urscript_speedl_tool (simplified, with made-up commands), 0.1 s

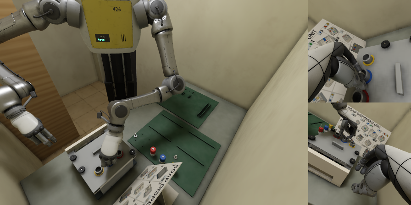R -426 566 355, 22 98 -1, 74 -17 -65, 33, tips 15 26 134, 25 76 135, 6 75 135, -11 43 71. L -156 615 287, -3 100 -6, 15 7 99, 0, tips 18 -41 121, 19 -60 124, 7 -48 67, -11 -47 60. Base. Camera 752, 4 67 74, 100 -6 0

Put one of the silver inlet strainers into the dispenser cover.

right: speedl(in_tool([0.000, 0.000, 0.000, 0.00, 0.00, 0.00]), a=5)
right: rq_move(173)
right: set_thumb([0.000, 0.000, 0.000])
right: set_index([0.000, 0.000, 0.000])
right: set_middle([0.000, 0.000, 0.000])
right: set_ring([0.000, 0.000, 0.000])
left: speedl(in_tool([0.000, 0.000, 0.000, 0.00, 0.00, 0.00]), a=5)
left: rq_move(255)
left: set_thumb([0.000, 0.000, 0.000])
left: set_index([0.000, 0.000, 0.000])
left: set_middle([0.000, 0.000, 0.000])
left: set_ring([0.000, 0.000, 0.000])
set_base([0.000, 0.000, 0.00])
